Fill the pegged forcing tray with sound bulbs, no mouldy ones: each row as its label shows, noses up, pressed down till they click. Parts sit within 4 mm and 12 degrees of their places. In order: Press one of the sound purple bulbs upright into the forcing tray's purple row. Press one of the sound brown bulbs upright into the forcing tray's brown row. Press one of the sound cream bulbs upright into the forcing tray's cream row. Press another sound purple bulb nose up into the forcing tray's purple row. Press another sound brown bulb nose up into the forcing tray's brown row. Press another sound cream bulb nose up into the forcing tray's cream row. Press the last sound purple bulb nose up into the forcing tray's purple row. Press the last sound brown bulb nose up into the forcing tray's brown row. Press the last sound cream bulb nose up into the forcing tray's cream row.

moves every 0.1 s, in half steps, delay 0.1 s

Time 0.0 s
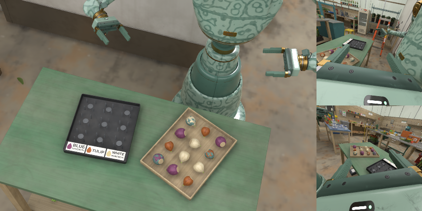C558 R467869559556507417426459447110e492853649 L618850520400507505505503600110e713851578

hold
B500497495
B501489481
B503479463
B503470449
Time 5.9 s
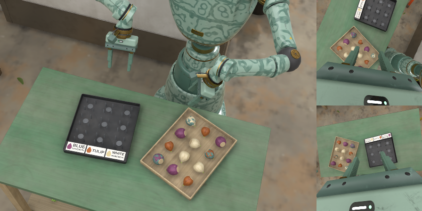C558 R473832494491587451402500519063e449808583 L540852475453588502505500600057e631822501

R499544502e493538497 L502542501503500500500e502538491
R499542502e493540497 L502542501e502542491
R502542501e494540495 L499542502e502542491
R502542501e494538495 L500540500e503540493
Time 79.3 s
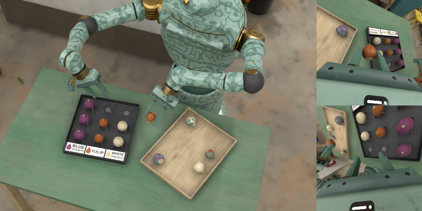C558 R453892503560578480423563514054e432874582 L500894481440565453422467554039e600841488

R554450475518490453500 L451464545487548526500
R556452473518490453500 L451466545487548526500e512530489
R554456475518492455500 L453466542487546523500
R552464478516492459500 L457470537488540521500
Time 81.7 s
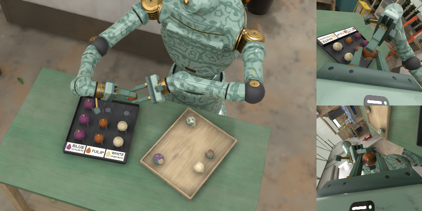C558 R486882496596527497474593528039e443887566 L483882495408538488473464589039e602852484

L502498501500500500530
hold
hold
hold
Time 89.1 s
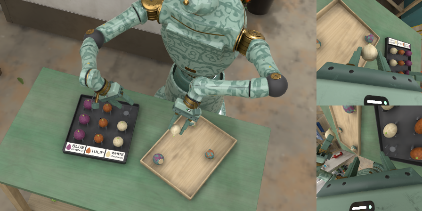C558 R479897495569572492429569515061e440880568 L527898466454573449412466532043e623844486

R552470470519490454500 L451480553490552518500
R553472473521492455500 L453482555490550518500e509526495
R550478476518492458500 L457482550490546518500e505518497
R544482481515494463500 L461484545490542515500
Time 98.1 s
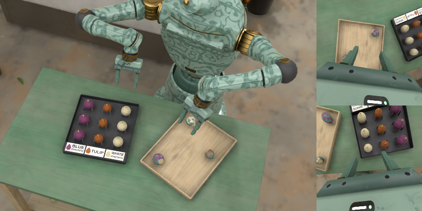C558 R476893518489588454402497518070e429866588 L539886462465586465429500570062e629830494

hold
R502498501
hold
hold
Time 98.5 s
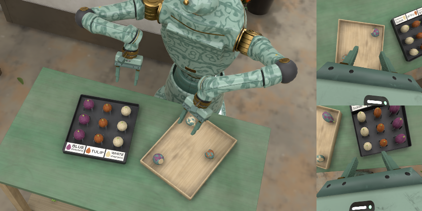C558 R477891520489588454402497518070e429865589 L539886462465587465429500570062e629830494

hold
hold
hold
hold
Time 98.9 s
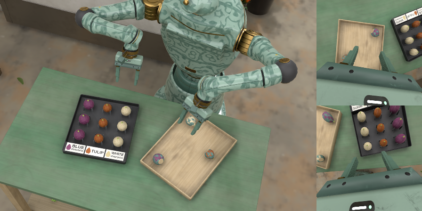C558 R477891520489588454402497518070e429865589 L539886462465587464429500570062e629830494

hold
hold
hold
hold
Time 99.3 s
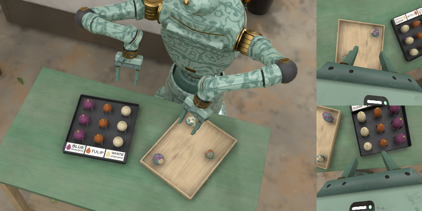C558 R477891520489588454402497518070e429865589 L539886462465587464429500570062e629830494

done
